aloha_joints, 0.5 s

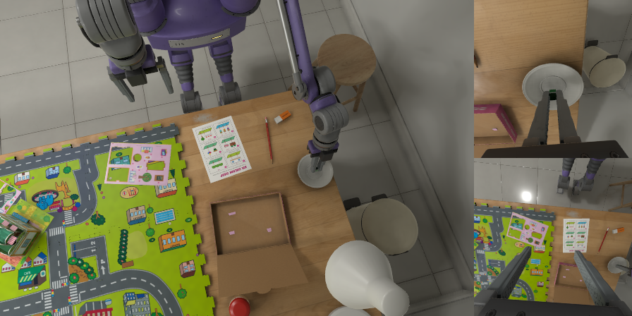R joints -2 0 77 0 82 2, 409 -160 365, 0 0 -100, 0 100 0, 80. L joints 9 40 121 5 63 -11, 615 267 40, 32 -1 -95, 2 100 0, 12. Torso joints 279. Camera 785 -51 979, -27 7 -96, 24 97 1
[0.157, 0.699, 2.117, 0.089, 1.105, -0.200, 0.14, -0.040, 0.001, 1.345, -0.006, 1.427, 0.041, 1.00, 0.279]

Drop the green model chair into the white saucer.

[0.158, 0.730, 2.147, 0.089, 1.105, -0.200, 0.37, -0.040, 0.001, 1.345, -0.006, 1.427, 0.041, 1.00, 0.279]
